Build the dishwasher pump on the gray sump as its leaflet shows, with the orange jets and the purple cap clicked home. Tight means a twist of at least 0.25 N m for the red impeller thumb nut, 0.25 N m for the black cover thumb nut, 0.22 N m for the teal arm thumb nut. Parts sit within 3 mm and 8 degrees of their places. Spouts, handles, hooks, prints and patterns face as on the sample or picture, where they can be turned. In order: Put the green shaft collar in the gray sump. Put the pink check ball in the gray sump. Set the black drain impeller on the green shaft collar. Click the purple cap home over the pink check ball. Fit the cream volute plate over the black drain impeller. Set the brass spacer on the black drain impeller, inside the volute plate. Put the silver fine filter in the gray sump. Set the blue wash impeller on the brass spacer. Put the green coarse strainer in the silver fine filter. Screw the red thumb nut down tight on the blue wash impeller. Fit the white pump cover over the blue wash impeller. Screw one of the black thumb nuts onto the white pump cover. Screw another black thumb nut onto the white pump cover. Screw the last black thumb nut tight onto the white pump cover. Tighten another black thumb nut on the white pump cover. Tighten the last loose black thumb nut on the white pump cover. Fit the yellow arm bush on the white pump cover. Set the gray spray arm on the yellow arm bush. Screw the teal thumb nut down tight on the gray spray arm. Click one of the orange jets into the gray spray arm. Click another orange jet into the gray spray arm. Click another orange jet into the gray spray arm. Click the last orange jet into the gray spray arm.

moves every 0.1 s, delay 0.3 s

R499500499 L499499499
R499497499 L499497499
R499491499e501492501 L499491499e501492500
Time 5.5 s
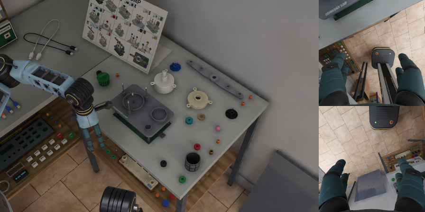C553 R471737322500600500461500592112t519434631i519566631m481566631r481434631e447697251 L434755415500600500539500408112t519566631i519434631m481434631r481566631e366711447

R499482500e501483501 L499483500e501483500
R499473500e501474501 L499473500e501474500
R498467499e500469502 L499466500e501469499
R499464499e500469502 L499464499e502468499
R499466499e500469502 L499465499e502469499
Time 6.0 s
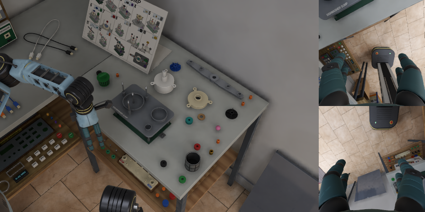C553 R471734322500600500461500592112t519434631i519566631m481566631r481434631e447693251 L435752415500600500539500408112t519566631i519434631m481434631r481566631e366707447

R499468500e500470502 L499468499e501470499
R499471500e500472501 L499471499e501472500
R499473500e501473501 L499473499e501473500
R499474499e501473500 L499475499e501473500
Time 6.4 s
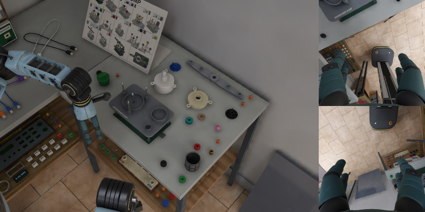C553 R471723322500600500461500592112t519434631i519566631m481566631r481434631e447683251 L434741415500600500539500408112t519566631i519434631m481434631r481566631e366697447

R499479499e501474499 L499479499e501474501
R499486499 L499486500
hold
hold
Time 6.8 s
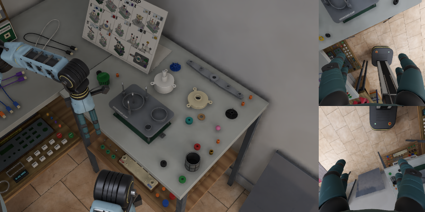C553 R471715322500600500461500592112t519434631i519566631m481566631r481434631e447674251 L435732415500600500539500408112t519566631i519434631m481434631r481566631e366689447

hold
L499499499
hold
hold
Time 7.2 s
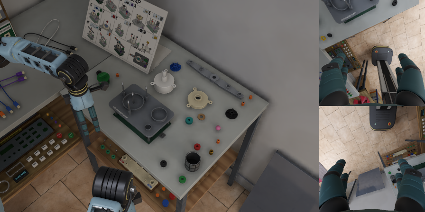C553 R471712322500600500461500592112t519434631i519566631m481566631r481434631e447672251 L434730415500600500539500408112t519566631i519434631m481434631r481566631e366686447

R499500499
R502502500501500498500
R506505503503501495500
R513508506506501491500
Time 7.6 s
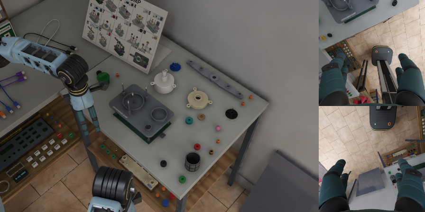C553 R471712322500600500461500592112t519434631i519566631m481566631r481434631e447672251 L434730415500600500539500408112t519566631i519434631m481434631r481566631e366686447

R520511510509501486500
R527513513512501481500e504515490
R532513518516500476500e504519486
R535509523520498471500e504522483
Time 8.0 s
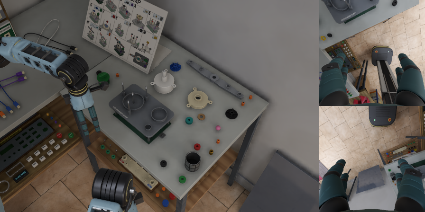C553 R475715324508600505462498593112t519434631i519566631m481566631r481434631e448673250 L434730415500600500539500408112t519566631i519434631m481434631r481566631e366686447

R535502529525495467500e502524480
R532491535529490463500e500526478
R525478540533484460500
R514462544535477456500
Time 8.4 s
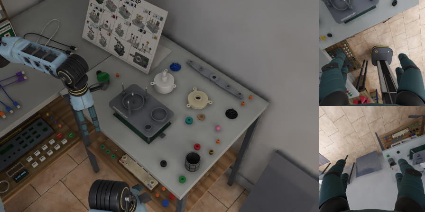C553 R485718330531593520461493592112t519434631i519566631m481566631r481434631e449677247 L435730415500600500539500408112t519566631i519434631m481434631r481566631e366686447

R499447546535469452500
R482435544532461447500
R466432539526455443500e492520479
R450438530519451439500e491515482
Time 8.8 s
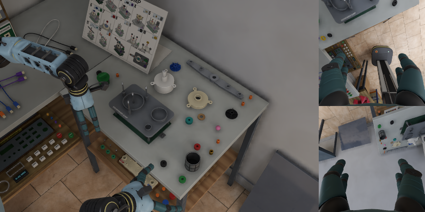C553 R495708346560554559437486576112t519434631i519566631m481566631r481434631e448687238 L435730415500600500539500408112t519566631i519434631m481434631r481566631e366686447

R436451520512449436500
R423470510505447435500
R413491500499445436500e496507493
R407512489493443439500e499506497
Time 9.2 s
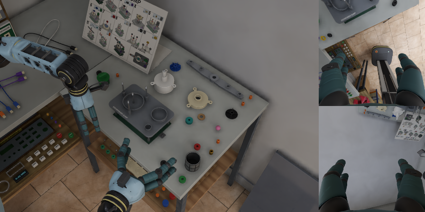C553 R482687358538503593410523536112t519434631i519566631m481566631r481434631e445692232 L435730415500600500539500408112t519566631i519434631m481434631r481566631e366686447

R407532477486443442500e501503501
R416550466477444446500e503499503
R434561455469449450500e504494506
R457566446462456453500e506493509
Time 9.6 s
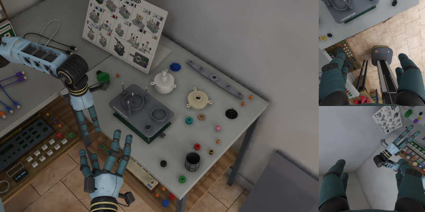C553 R453686357478501598439578486112t519434631i519566631m481566631r481434631e444694230 L435730415500600500539500408112t519566631i519434631m481434631r481566631e366686447

R483563440458465455500e506492509
R506555437456474457500e507492511
R524543437457483460500e506492510
R535530440459491463500e506492511
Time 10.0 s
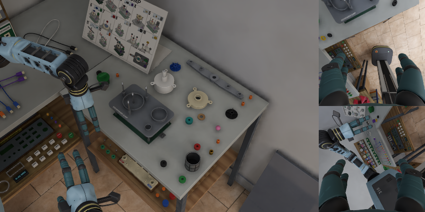C553 R435704344449545573495583445112t519434631i519566631m481566631r481434631e444693231 L434730415500600500539500408112t519566631i519434631m481434631r481566631e366686447

R540517445463497466500e505492510
R539506451468501470500e505494509
R535498458473503474500e504494508
R528495466479504479500e503495506
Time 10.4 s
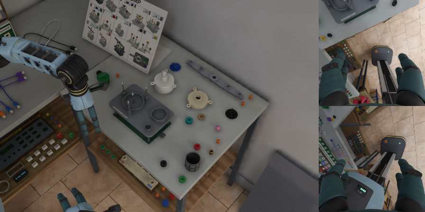C553 R444720322471591529538539416112t519434631i519566631m481566631r481434631e446691234 L435730415500600500539500408112t519566631i519434631m481434631r481566631e366686447

R521494475484504484500e503496505
R513495484490503490500
hold
hold
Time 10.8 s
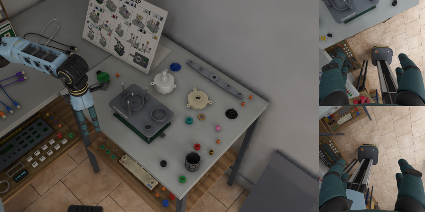C553 R454720309495600505540507409112t519434631i519566631m481566631r481434631e446689235 L435730415500600500539500408112t519566631i519434631m481434631r481566631e366686447

R499499499499500499500
hold
hold
hold
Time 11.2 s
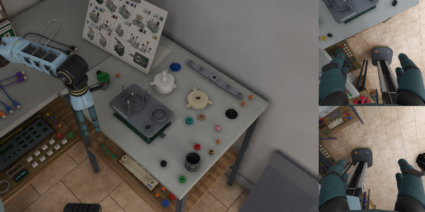C553 R456719307499600500539501408112t519434631i519566631m481566631r481434631e447689235 L435730415500600500539500408112t519566631i519434631m481434631r481566631e366686447

hold
R498499499
hold
hold
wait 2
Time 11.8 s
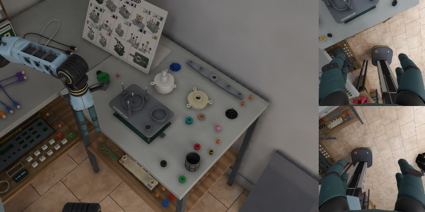C553 R456719307500600500539500408112t519434631i519566631m481566631r481434631e447689235 L435730415500600500539500408112t519566631i519434631m481434631r481566631e366686447

B502501502
B508504507
B517508513
B527513520
B535517527
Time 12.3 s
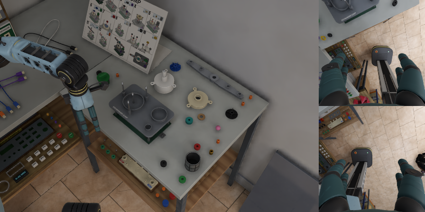C553 R457719308500600500539500408112t519434631i519566631m481566631r481434631e448689237 L434729416500600500539500408112t519566631i519434631m481434631r481566631e366686448

B541521533
B546524537
B551527541
B555529543
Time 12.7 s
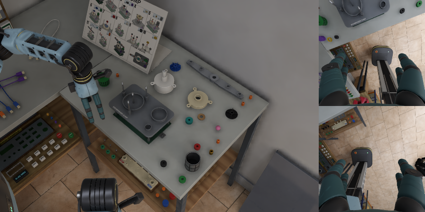C553 R468719327499600500546500411112t519434631i519566631m481566631r481434631e464689256 L438730433500600500546500411112t519566631i519434631m481434631r481566631e366686460

B557530545
B557530546
B556529545
B554528543
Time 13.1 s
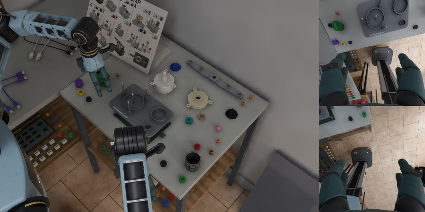C553 R480719356500600500555500416112t519434631i519566631m481566631r481434631e481689280 L439730458500600500555500416112t519566631i519434631m481434631r481566631e366686475

B550526540
B545523536
B539520531
B532516526
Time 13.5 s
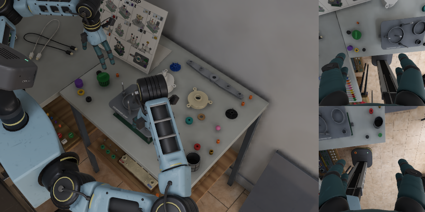C553 R492719397499600500566500425112t519434631i519566631m481566631r481434631e506689325 L436730492500600500566500425112t519566631i519434631m481434631r481566631e361686500

B525512520
B516508513
B507504506
hold
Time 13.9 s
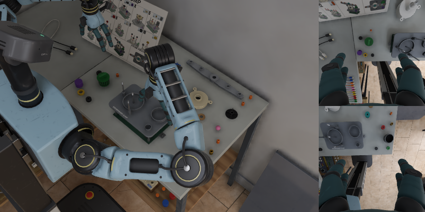C553 R495719420500600500572500431112t519434631i519566631m481566631r481434631e515689349 L433730510500600499572500431112t519566631i519434631m481434631r481566631e357686512

hold
hold
hold
hold
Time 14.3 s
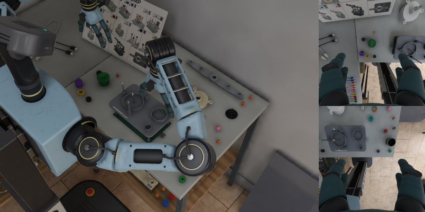C553 R495719422500600500573500431112t519434631i519566631m481566631r481434631e516689352 L432730512500600500573500431112t519566631i519434631m481434631r481566631e356686513

hold
hold
hold
hold
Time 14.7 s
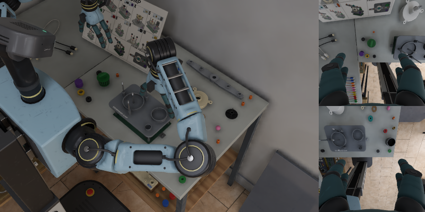C553 R496719422499600500573500431112t519434631i519566631m481566631r481434631e516689352 L432730512500600500573500431112t519566631i519434631m481434631r481566631e356686513

hold
hold
hold
hold
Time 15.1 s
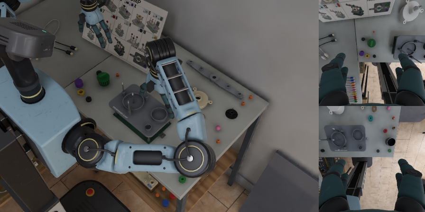C553 R495719422500600500573500431112t519434631i519566631m481566631r481434631e516689352 L432730512500600500573500431112t519566631i519434631m481434631r481566631e356686513

R501503494
R504509489t500506500i500494500m500494500r500506500
R508523482t500512500i500488500m500488500r500512500
R510538478500499500500t500512500i500488500m500488500r500512500
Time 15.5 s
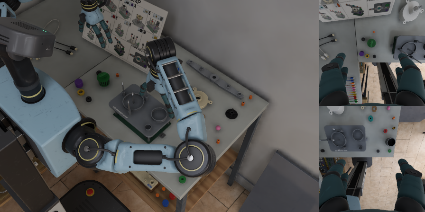C553 R496719422500600500573500431112t519434631i519566631m481566631r481434631e516689352 L432730512500600500573500431112t519566631i519434631m481434631r481566631e356686513

R512552474t500511500i500489500m500489500r500511500
R513559472t500511500i500489500m500489500r500511500
R514561471500499500500t500511500i500489500m500489500r500511500
R513562470t500511500i500489500m500489500r500511500
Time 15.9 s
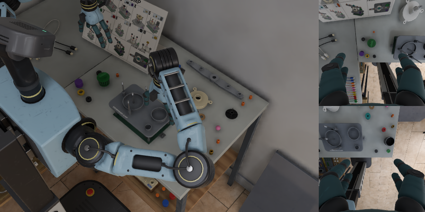C553 R499729416499600500573500432090t519448631i519553631m481553631r481447631e515695344 L432730512500600500573500431112t519566631i519434631m481434631r481566631e356686513

R513562470500498499500t500511500i500489500m500489500r500511500
R513563470t500511500i500489500m500489500r500511500
R513563470t500512500i500489500m500489500r500511500
R513563471500499499500t500505500i500489500m500489500r500511500
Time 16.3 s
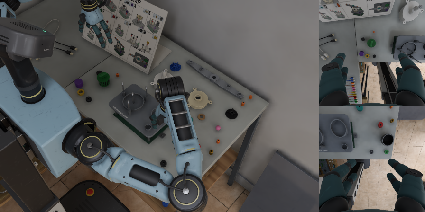C553 R503749407499600500574501432063t519461631i519541632m481541632r481459632e510704331 L432730512500600500573500431112t519566631i519434631m481434631r481566631e356686513

R513563470t500505500i500495500m500495500r500505500
R513562471500499499500t500501499r500502499
R513558472t500507498i500492498m500492498r500508498
R512553475500499499500t500501499i500498499m500498499r500502499e489504490
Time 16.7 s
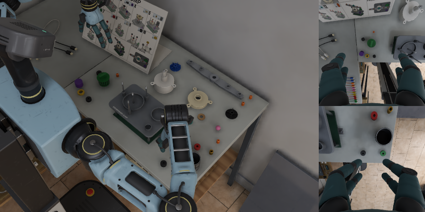C553 R508769398499600500575500433042t519471632i519529632m481529632r481471632e503707322 L432730512500600500573500431112t519566631i519434631m481434631r481566631e356686513

R509542480t500505499i500491498m500491498r500508498
R506531485t500498501i500501501m500501501r500499501
R503517491
R501508495i500503501m500503501r500497501
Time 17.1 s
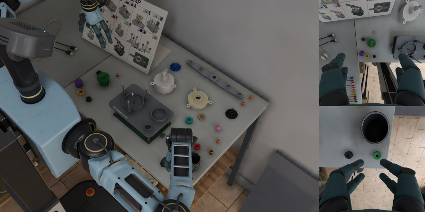C553 R512787390500600500575500434033t519475630i519525630m481525630r481475630e499709318 L432730512500600500573500431112t519566631i519434631m481434631r481566631e356686513

hold
hold
hold
R499506498
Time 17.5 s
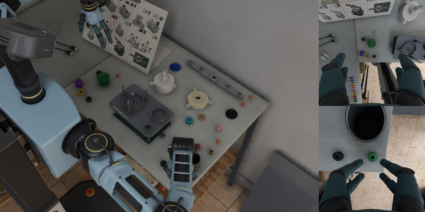C553 R513792387500600500575500434036t519474631i519526631m481526631r481474631e499709317 L432730512500600500573500431112t519566631i519434631m481434631r481566631e357686513

R500513497
R500519497500499500500
R500520497
R499518498
R499515499
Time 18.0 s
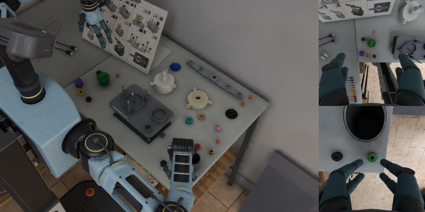C553 R513794387500600500575500434036t519474631i519526631m481526631r481474631e499709318 L432730512500600500573500431112t519566631i519434631m481434631r481566631e357686513

R499510499
hold
hold
Rt500505500i500495500m500495500r500505500
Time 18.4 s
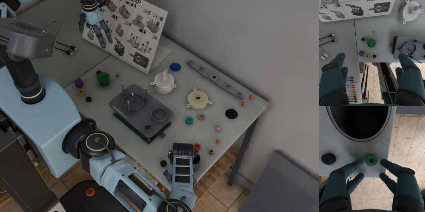C553 R513800386500600500576500435036t519474631i519526631m481526631r481474631e501710320 L432730512500600500573500431112t519566631i519434631m481434631r481566631e357686513

hold
Rt500505500
Rt500505500i500495500m500495500r500505500
Rt500501500i500499500m500499500r500501500
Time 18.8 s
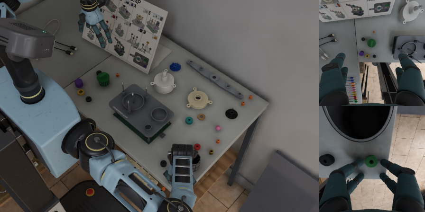C553 R513800386500600500576500435033t519475631i519525631m481525631r481475631e501710320 L432730512500600500573500431112t519566631i519434631m481434631r481566631e357686513

Rt500504499i500494498m500493498r500506498
Ri500493498
Rr500505499
Ri500495499
